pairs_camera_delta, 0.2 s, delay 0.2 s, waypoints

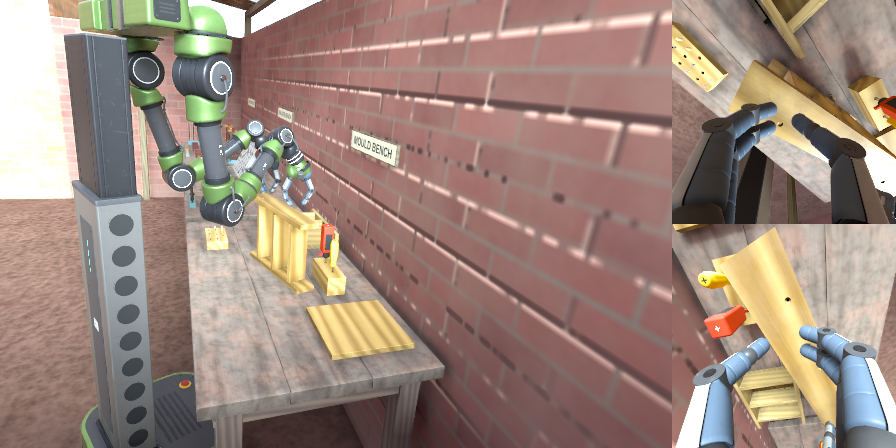R -142 -83 1559, -9 94 32, -97 -1 -25, 33, tips 0 -25 146, 12 25 147, -12 25 147. L -277 -145 1740, -8 95 31, 90 21 -38, 16, tips 0 17 146, 12 -16 146, -12 -16 147. Base. Camera 745, 8 -95 -31

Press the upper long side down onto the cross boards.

R: position x=+23 y=+25 z=-24 rotation rx=-1.1 ry=+8.4 rz=+2.7 grip=-18 thumb thumb_x=+0 thumb_y=+11 thumb_z=-2 index index_x=+0 index_y=-10 index_z=-1 middle middle_x=+0 middle_y=-10 middle_z=-1 | L: position x=+0 y=+6 z=+1 rotation rx=-0.1 ry=+0.2 rz=-0.1 grip=+1 thumb thumb_x=+0 thumb_y=+0 thumb_z=+0 index index_x=+0 index_y=+0 index_z=+0 middle middle_x=+0 middle_y=+0 middle_z=+0 | base forward=+0 left=+0 turn_left=+0.0
